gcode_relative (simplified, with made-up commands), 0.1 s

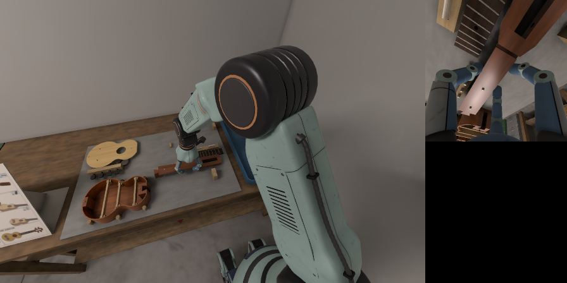R 432 206 49, -1 11 -99, -100 -4 0, 48, tips 0 -33 148, 27 17 146, -26 18 147. Base. Camera 48 190 667, 62 -16 -77, -26 -97 0

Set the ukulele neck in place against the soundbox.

G91 G1 X0.0 Y0.0 Z0.0 A0.0 B0.0 C0.0 S29.5
M100 (thumb) 0.0 2.4 -1.8
M100 (index) -3.0 -2.3 -1.8
M100 (middle) 1.6 -1.5 -1.5
